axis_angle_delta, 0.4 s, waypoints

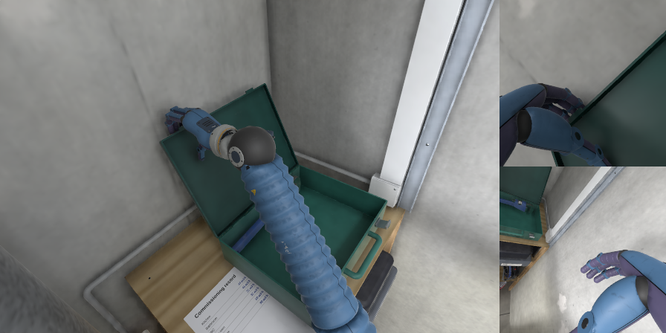R 438 49 528, 0 0 -100, 100 0 0, 116, tips 15 -27 139, 23 111 142, 6 111 142, -11 111 137. L 978 766 314, 52 53 -67, -47 -48 -74, 78, tips 15 5 142, 23 -87 142, 6 -88 142, -10 -88 138. Camera 412 611 656, 79 3 -62, -5 -99 -11

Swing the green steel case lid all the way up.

right position: -0.1 -0.1 0.0; rotation: 0.65 -0.75 -0.05 0.1
left position: -2.1 -2.0 4.5; rotation: 0.75 -0.66 -0.01 1.5; gripper: 11.0; thumb: 0.0 1.8 -0.1; index: 0.0 -1.8 0.0; middle: 0.0 -1.8 0.0; ring: 0.0 -1.9 -0.1
